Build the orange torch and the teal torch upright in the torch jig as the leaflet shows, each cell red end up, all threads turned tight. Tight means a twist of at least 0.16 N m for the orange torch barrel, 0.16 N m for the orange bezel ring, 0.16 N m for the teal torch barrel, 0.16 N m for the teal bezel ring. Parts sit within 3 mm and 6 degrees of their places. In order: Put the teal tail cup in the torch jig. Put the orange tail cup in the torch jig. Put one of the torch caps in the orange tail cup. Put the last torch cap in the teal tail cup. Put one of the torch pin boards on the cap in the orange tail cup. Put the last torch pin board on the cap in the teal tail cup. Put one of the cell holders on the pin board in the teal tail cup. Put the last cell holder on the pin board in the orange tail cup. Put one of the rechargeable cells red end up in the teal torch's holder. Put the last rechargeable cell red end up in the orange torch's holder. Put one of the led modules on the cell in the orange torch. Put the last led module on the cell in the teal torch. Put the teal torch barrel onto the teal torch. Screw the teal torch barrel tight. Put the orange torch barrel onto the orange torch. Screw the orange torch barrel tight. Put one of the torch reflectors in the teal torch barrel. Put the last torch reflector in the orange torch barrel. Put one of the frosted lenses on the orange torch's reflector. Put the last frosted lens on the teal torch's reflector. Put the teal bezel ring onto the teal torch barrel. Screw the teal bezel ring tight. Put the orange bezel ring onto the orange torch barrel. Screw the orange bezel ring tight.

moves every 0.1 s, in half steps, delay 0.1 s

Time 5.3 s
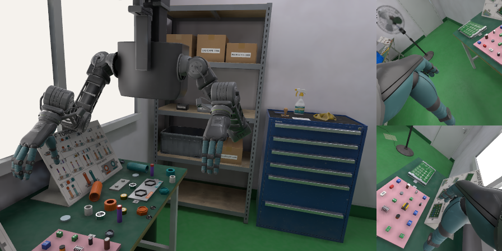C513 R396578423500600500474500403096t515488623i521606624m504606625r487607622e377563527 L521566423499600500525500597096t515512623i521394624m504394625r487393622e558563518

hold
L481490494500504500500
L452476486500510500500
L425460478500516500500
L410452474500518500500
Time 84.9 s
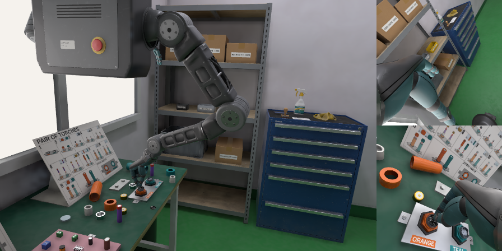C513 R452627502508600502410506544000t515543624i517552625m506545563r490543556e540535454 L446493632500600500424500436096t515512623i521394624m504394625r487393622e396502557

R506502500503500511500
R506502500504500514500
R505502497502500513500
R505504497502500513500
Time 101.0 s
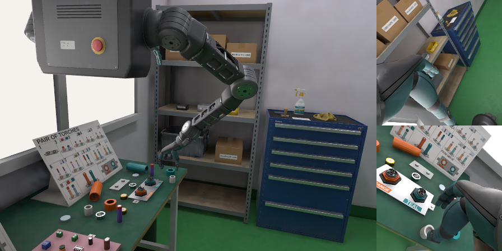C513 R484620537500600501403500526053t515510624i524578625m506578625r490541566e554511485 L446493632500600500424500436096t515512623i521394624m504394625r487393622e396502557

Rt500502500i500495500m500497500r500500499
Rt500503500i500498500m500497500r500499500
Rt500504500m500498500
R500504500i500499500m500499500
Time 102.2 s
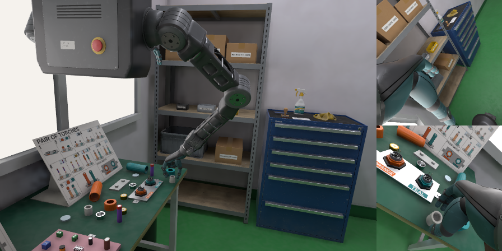C513 R487633537500600500403500525041t515519624i524575625m506575625r490541566e547520485 L446493632500600500424500436096t515512623i521394624m504394625r487393622e396502557

hold
R500500500
Rt500505500i500495500m500495500
hold
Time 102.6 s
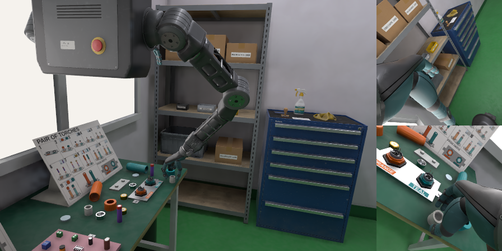C513 R487633537500600500403500525039t515520624i524574625m506574625r490541566e547520485 L446493632500600500424500436096t515512623i521394624m504394625r487393622e396502557

Ri500495500m500495500
Rt500504500i500495500m500495500
Rt500504500i500496500m500495500
Ri500495500m500495500
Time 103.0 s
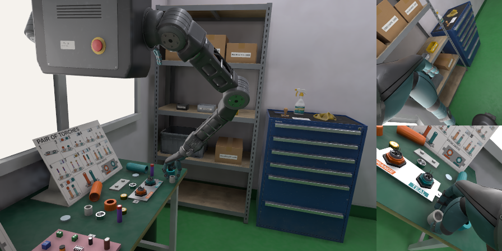C513 R487633537500600500403500525028t516525624i524568625m506568625r490541566e547520485 L446493632500600500424500436096t515512623i521394624m504394625r487393622e396502557

Rt499504500i500495500m500495500
Rt499499500i500495500m500499500
Rt500502499i500499499m500499499
Rt501509498i499498499m500497498r500500499
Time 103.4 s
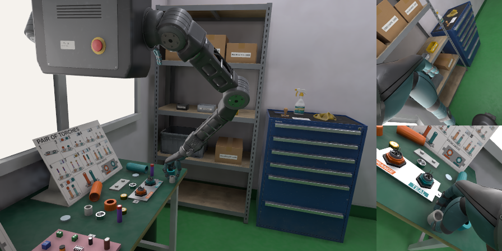C513 R487633537500600500403500525024t515525625i524563626m506565626r490541566e547520485 L446493632500600500424500436096t515512623i521394624m504394625r487393622e396502557

Rt502515497i499497499m500494498r500500497
Rt501511498m500495499
Ri499495499r500500497
Rm499494498r500500497
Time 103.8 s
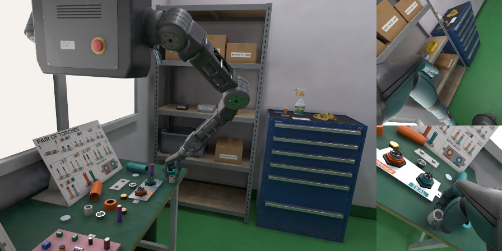C513 R487633537500600500403500525022t516528624i524565625m507565626r490541563e547520485 L446493632500600500424500436096t515512623i521394624m504394625r487393622e396502557

hold
Rt500510497r500500497
hold
Rr500501497
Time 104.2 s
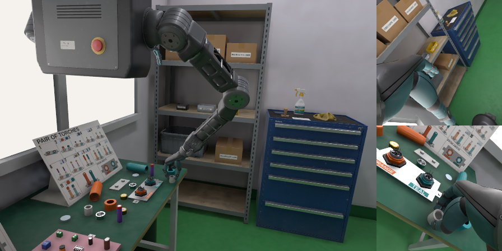C513 R487633537500600500403500525022t516528624i523564625m506564625r490541560e547520485 L446493632500600500424500436096t515512623i521394624m504394625r487393622e396502557

Rt501511497i499494498
Rm500494497r500501498
R500494500r500501498
R492470498
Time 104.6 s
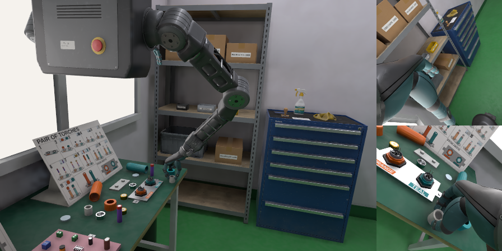C513 R487633537500600500403500525021t516528624i523564625m506564625r490542557e548520485 L446493632500600500424500436096t515512623i521394624m504394625r487393622e396502557

R479446492t500512497r499501499e525456515
R452446480e519454528
R425458470e503466538
R407468461t500514496i499494498m500494498e491482539
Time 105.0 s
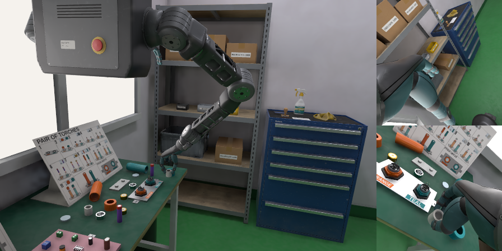C513 R478623534501600500403500525021t515528624i523564625m506564625r489543556e551512490 L446493632500600500424500436096t515512623i521394624m504394625r487393622e396502557

R409470463e488500521
R424476468
R441484475t501513497
R468492487
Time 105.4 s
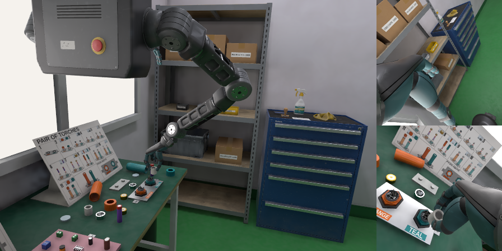C513 R463619528500600500403500525021t515528624i523564625m506564625r489543556e549513492 L446493632500600500424500436096t515512623i521394624m504394625r487393622e396502557

R488496497
hold
hold
R499506498498500491500
